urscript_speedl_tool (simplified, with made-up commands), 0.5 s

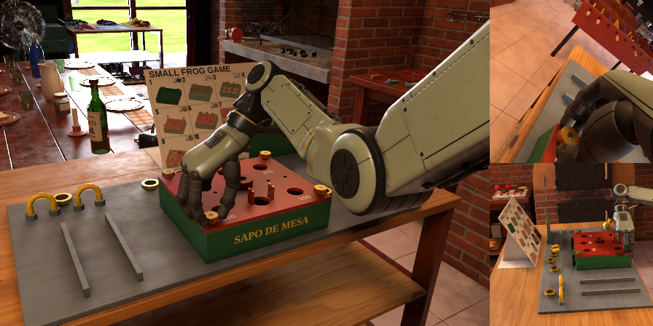R -49 412 716, 0 100 0, -89 0 -46, 22, tips 19 35 148, 31 76 151, 8 77 150, -13 48 79. Base. Camera 522, 1 39 92, 100 -3 0

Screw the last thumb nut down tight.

speedl(in_tool([-0.001, 0.001, 0.000, 0.00, 0.00, 0.79]), a=5)
rq_move(243)
set_thumb([0.002, 0.013, -0.004])
set_index([-0.002, -0.009, -0.002])
set_middle([0.000, -0.002, -0.003])
set_ring([0.000, 0.000, -0.006])
set_base([0.000, 0.000, 0.000])
